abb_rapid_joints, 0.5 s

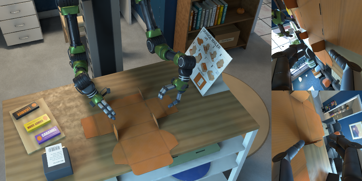R joints 6 20 96 27 -97 -11, 721 -166 96, 83 41 -39, 48 -16 86, 67, tips 0 -42 146, 12 42 147, -12 42 147. L joints 6 31 81 18 -91 -92, 714 136 92, 25 -83 -50, 27 56 -78, 66, tips 0 43 145, 12 -41 147, -12 -41 147. Torso joints 527. Base. Camera 1705 -360 1241, -68 22 -70, 33 94 -2
T_ROB_R: MoveAbsJ [5.7,20.1,95.7,26.8,-96.5,-11.2], vmax, fine, tool0;
T_ROB_R: g_MoveTo 66.9;
T_ROB_R: Set_thumb [0.0,-42.5,145.7];
T_ROB_R: Set_index [11.5,41.6,146.6];
T_ROB_R: Set_middle [-11.5,41.6,146.6];
T_ROB_L: MoveAbsJ [6.2,31.3,80.9,18.2,-91.1,-91.9], vmax, fine, tool0;
T_ROB_L: g_MoveTo 66.0;
T_ROB_L: Set_thumb [0.0,42.5,145.4];
T_ROB_L: Set_index [11.5,-40.6,146.6];
T_ROB_L: Set_middle [-11.5,-40.6,146.8];
Set_torso [526.8];
Set_base [0.0,0.0,0.0];

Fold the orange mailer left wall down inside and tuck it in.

T_ROB_R: MoveAbsJ [-3.3,21.6,95.8,33.7,-98.0,59.4], vmax, fine, tool0;
T_ROB_R: g_MoveTo 68.5;
T_ROB_R: Set_thumb [0.0,-43.5,145.7];
T_ROB_R: Set_index [11.5,41.4,146.9];
T_ROB_R: Set_middle [-11.5,42.5,146.6];
T_ROB_L: MoveAbsJ [12.2,28.6,81.6,22.4,-93.5,-103.9], vmax, fine, tool0;
T_ROB_L: g_MoveTo 66.1;
T_ROB_L: Set_thumb [0.0,42.7,145.5];
T_ROB_L: Set_index [11.5,-40.9,146.7];
T_ROB_L: Set_middle [-11.5,-40.9,146.8];
Set_base [0.0,0.1,0.0];
